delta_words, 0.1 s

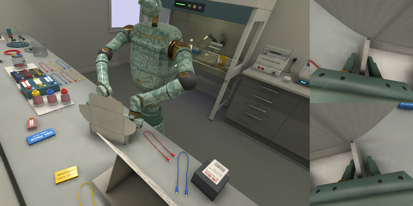R -260 679 725, -17 89 -42, -94 -1 35, 36. L -60 681 654, -16 89 -43, -94 0 35, 37. Base. Camera 705, 7 55 83, 99 -13 0

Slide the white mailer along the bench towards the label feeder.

R right 3 up 19 away 8 tipaway 3 tipright 1 open 3 L right 4 up 19 away 7 tipaway 3 tipright 1 open 3 B500500500
